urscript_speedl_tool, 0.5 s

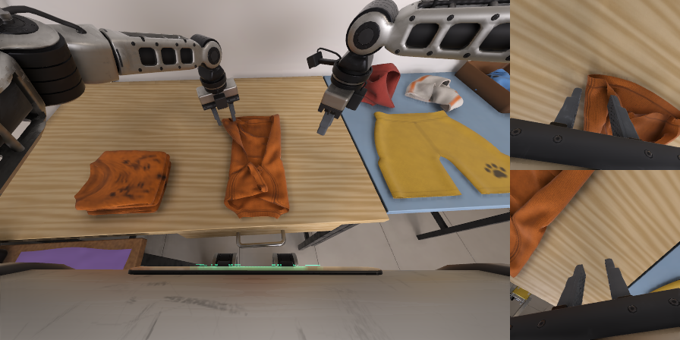R 186 320 338, 0 100 1, 57 0 82, 31. L -99 402 456, 9 100 3, 94 -10 31, 41. Base. Head 0 58. Camera 1233, 0 85 53, 100 0 0

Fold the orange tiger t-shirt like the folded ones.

speedl(in_tool([0.000, 0.000, 0.000, 0.00, 0.00, 0.00]), a=5) # right
rq_move(183) # right
speedl(in_tool([0.000, -0.003, 0.025, -0.02, -0.01, -0.02]), a=5) # left
rq_move(161) # left
set_base([0.000, 0.000, 0.000])
set_head([0.00, 0.00])
